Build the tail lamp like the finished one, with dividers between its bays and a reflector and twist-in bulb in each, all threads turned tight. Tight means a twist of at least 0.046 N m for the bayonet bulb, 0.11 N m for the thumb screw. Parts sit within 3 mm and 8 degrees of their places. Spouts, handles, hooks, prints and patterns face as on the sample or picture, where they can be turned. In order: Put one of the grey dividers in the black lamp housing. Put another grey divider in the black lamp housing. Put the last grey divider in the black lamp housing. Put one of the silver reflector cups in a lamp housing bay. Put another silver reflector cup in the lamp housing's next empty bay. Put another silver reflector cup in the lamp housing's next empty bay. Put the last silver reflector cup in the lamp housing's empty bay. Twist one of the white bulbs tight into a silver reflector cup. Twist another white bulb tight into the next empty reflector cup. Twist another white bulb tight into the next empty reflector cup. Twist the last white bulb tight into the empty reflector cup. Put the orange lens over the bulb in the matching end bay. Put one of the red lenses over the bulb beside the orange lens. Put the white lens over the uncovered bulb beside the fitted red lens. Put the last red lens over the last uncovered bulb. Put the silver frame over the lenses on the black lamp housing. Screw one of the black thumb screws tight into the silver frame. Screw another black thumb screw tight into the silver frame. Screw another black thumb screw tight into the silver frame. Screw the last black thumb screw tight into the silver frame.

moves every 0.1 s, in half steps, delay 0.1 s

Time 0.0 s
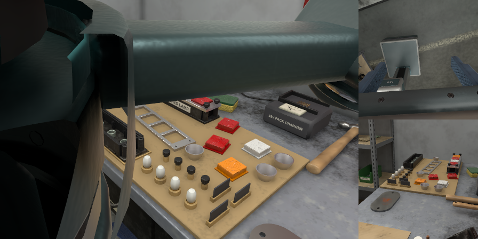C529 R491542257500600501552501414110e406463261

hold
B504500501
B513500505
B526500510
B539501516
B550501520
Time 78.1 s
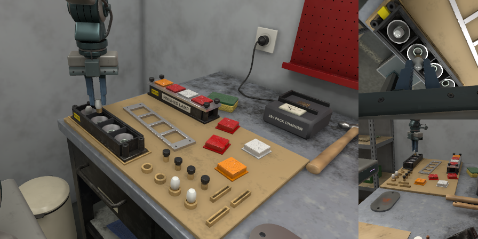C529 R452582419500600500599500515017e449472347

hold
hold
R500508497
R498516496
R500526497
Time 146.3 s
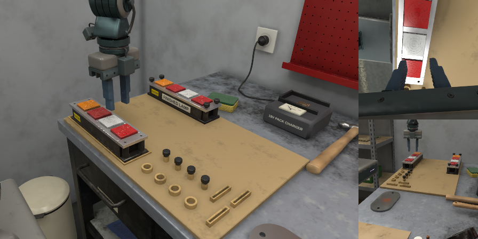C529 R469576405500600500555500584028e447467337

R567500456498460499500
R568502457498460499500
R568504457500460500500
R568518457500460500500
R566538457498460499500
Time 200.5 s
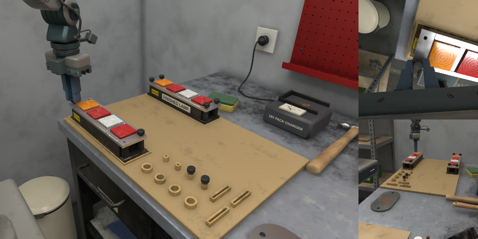C529 R431586432500600500585500448016e414482359

R504500501501618498500e456518502
R504500501503618500500
R504500501501620498500
R504500501501620498500
R506500499502618497500e453526502
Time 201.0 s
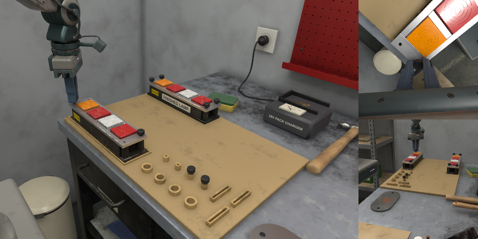C529 R431586432499600499488499401016e403488360

R506500499502618497500
R506498499502618497500
R506498499501618498500e456534504
R504498498501610498500
R504498498501574498500
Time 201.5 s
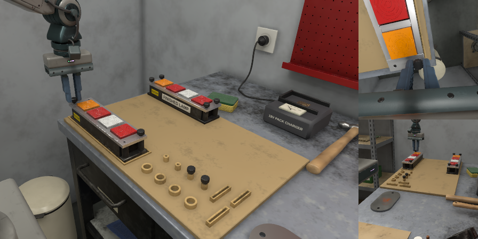C529 R431587433499600500414499449016e394494361

hold
hold
hold
R504498498501500498515
hold
hold
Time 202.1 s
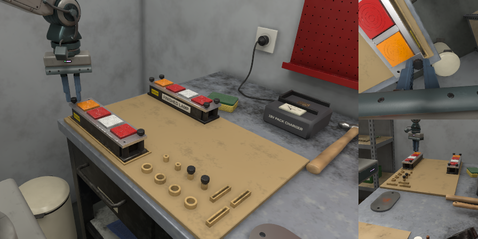C529 R431587433500600500405500469021e391496361

hold
R497500500498476499500
R500500500498432499500
R500498500499398502500
R501498498499386502500e538470496
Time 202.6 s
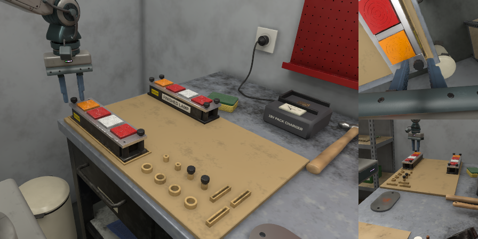C529 R431587432501600500413500450031e393495361

R500498500500384500500
R500500500498382499500
R500498500497382500500
R502498501497384500500e537480498
R500500500499384502500
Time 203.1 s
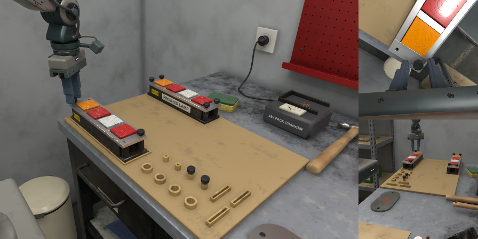C529 R432586432500600500497500400031e403487360

R498500499500384500500
R501500498500384500500
R500500500498384499500e534488498
R502500501497384500500
R500500500497384500500
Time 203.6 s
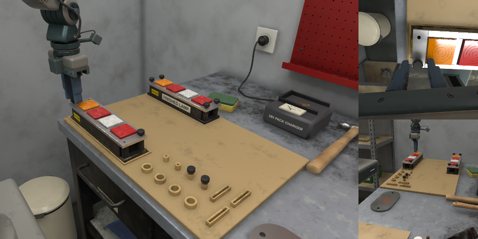C529 R432586432500600500584500446031e413483359

R503498500499384502500e533488500
R501500498500384500500
R498502499500384500500
R500500500498384499500
R500498500497384500500
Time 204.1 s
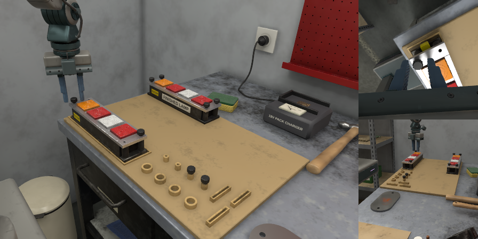C529 R431586432500600500590500544031e422480359

R497500500497382500500e529496502
R500502500499384502500
R500500500500384500500
R501500498500384500500
R498500499500384500500e527498501
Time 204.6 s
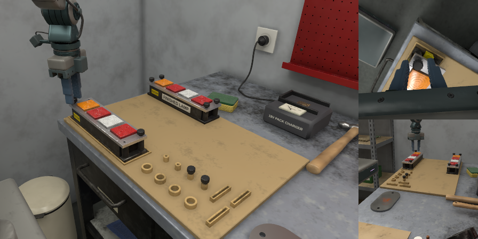C529 R432586432500600500509500600031e430479360

R500500500499384502500
R500500500499384502500
R500502500500384500500
R500502500500384500500e524502501
R500500500500408500500
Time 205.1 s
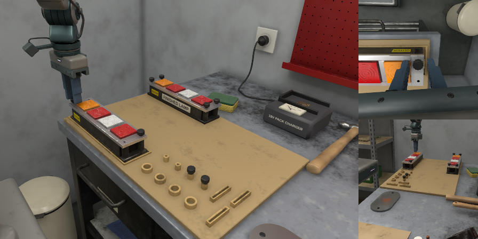C529 R432586432500600500419500559031e439479360

R500500500500452500500
R500500500500486500500
hold
R500498500500500500480
hold
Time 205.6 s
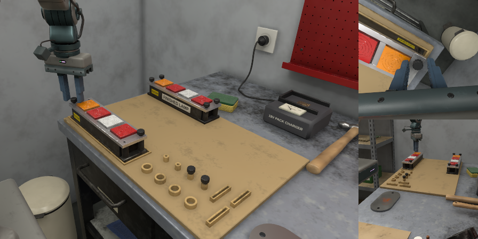C529 R431587432500600500402500521031e441479360

hold
R498500499
R498500499500526500500
R498500499500568500500
R500500500500602500490
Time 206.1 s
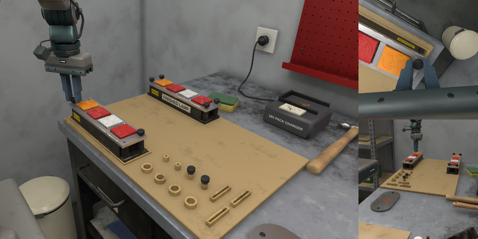C529 R432586432500600500405500532017e440479360

R500500500502616501500
R500500500502618501500e464500498
R500500500502616501500
R500500500500616500500
R499500502501616498500
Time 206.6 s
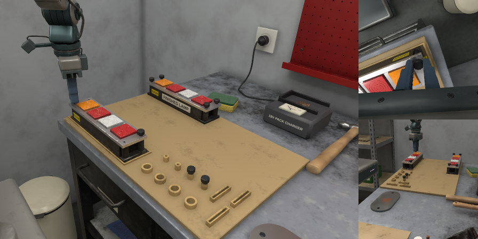C529 R432587432500600500467500594016e433479360

R499500502501616498500
R499500502503616500500
R499500502502618501500e466504499
R499500502503618500500
R500500503503616500500
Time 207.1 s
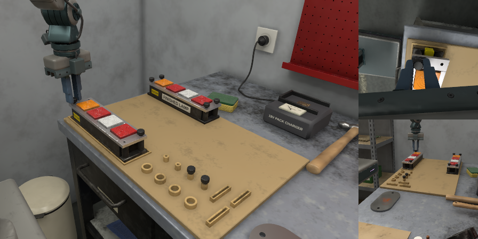C529 R432587432500600500564500577016e425480359

R500500503503616500500
R500500503503616500500e462510501
R500500503503616500500
R500500503501616498500
R503500502501618498500
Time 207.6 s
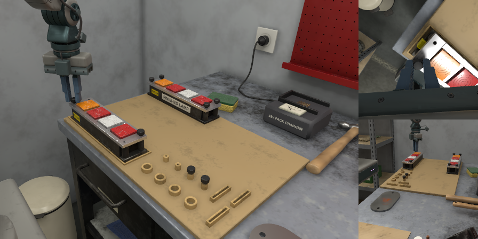C529 R431587432500600500599500486016e416482359

R503500502501618498500e459516501
R503498502501616498500
R503498502502616497500
R503498502502618497500
R504498501501618498500e456524502
